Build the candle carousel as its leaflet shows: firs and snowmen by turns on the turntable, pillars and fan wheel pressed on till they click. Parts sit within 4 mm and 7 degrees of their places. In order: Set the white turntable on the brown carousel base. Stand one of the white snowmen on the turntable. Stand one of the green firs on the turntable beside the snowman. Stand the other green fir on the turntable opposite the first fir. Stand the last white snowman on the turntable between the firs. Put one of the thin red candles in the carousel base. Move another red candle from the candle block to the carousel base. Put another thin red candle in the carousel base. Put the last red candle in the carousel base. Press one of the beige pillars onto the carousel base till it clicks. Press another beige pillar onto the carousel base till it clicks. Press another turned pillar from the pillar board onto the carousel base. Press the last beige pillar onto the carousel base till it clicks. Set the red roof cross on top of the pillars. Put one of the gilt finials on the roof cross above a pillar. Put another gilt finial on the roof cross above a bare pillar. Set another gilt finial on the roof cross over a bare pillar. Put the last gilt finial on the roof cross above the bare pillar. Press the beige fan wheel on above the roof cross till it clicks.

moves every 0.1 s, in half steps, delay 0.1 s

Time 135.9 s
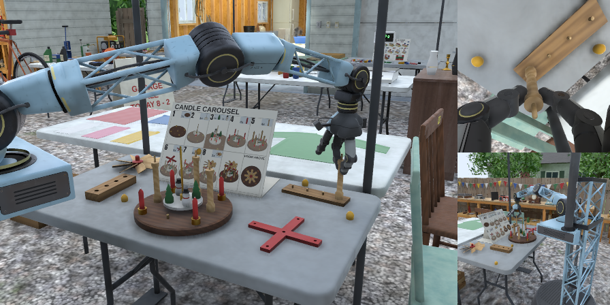C517 R588609573499600507482493598011t500481675i530613666m500514677r470618662e492518509

Ri500497502r500492506
Ri500497502r500492505
Rt500525488r500492505
R500496500i500496502r500492505
R500486500m500463479r500492505
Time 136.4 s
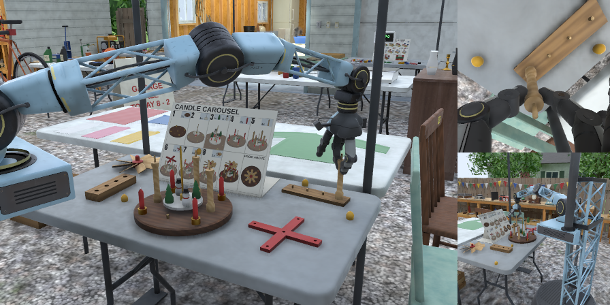C517 R588609573499600507482493598010t500481675i530608670m500515677r470606671e492518509

R497472497t500524488i500496502r500492505e498482487
R480456490500498500500i500494503r500494503e497448468
R458448481501494501500
R438448473501490501500i500494503
R425456467500488500500t500525488i500495502r500498501
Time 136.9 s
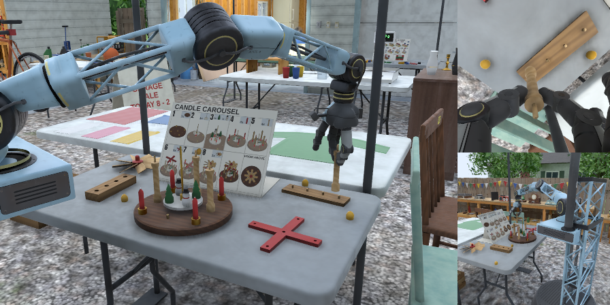C517 R580598570499600507478493597010t500481675i530600674m500515677r470597675e490502499

R413460461500486500500
R405458459500484503500i500496502m500462478r500497501
R400458458500482503500
R399462456500482503500
R396464456500482503500
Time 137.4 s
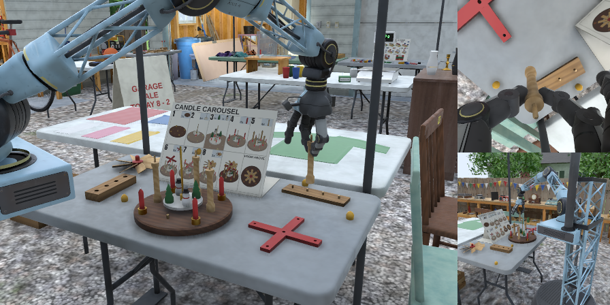C517 R559589560499600507466493594010t500481675i530595676m500515677r470594677e481479486

R396464456500482503500e447424443
R396468456500482503500e447430446
R396470456500482503500
R395470458500482503500
R395472458499482504500
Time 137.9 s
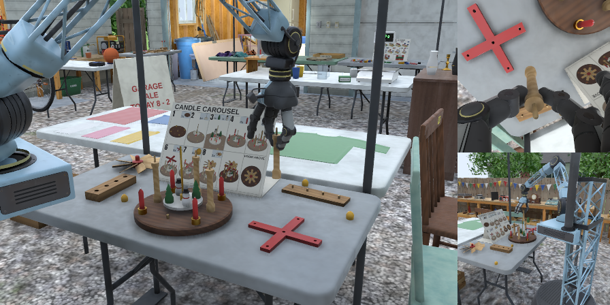C517 R531581549498600507451493587010t500481675i530595677m500515677r470594677e466457472

R395476458499482504500
R393478459500482503500
R392480461500482503500
R392482461500480503500e428452469
R391486462500480503500e427456474
